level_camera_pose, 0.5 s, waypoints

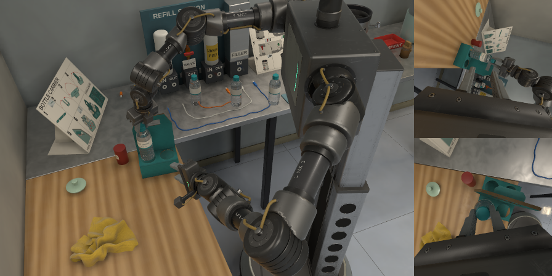R -298 900 1095, -23 94 25, 73 0 68, 29. L -141 863 818, -59 37 71, -24 -93 29, 36. Base. Camera 1144, -3 66 75, 100 5 0
R426725524477594525573500568029 L465716454441537571476407529036 B500500500

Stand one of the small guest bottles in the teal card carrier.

R426740524477594525573500568024 L465716455441537571477407529036
